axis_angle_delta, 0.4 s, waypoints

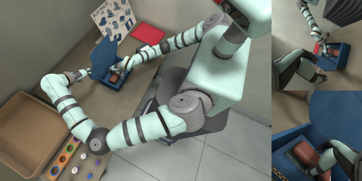R 497 39 796, 0 0 -100, 100 2 0, 59, tips 12 3 105, 18 75 105, 3 75 105. L 553 226 983, 30 -28 -91, 34 92 -17, 48, tips 13 -9 105, 18 -69 106, 3 -70 105. Base. Camera 173 421 1574, 16 -39 -91, -88 -47 5

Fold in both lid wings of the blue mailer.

right position: 0.0 0.0 6.3; rotation: 0.03 0.04 1.00 0.5; gripper: 4.3; thumb: 0.0 1.1 0.0; index: 0.0 -0.9 0.0; middle: 0.0 -0.5 0.0
left position: 0.0 0.0 0.0; rotation: 1.00 -0.09 0.04 0.1; gripper: 4.8; thumb: 0.0 0.0 0.0; index: -0.1 0.0 0.0; middle: 0.0 0.0 0.0
base: 0.0 0.0 0.0
